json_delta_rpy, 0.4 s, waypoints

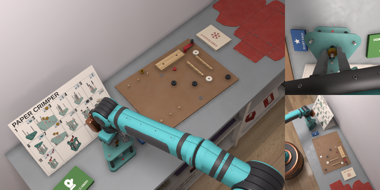R 521 337 154, -1 0 -100, -59 80 0, 22. Camera -152 376 1403, 55 -14 -82, -34 -94 -7

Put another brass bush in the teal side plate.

{"arm": {"position": {"x": -0.1, "y": -0.2, "z": -13.2}, "rotation": {"roll": 0.1, "pitch": -0.1, "yaw": 0.0}, "grip": 0.18}}
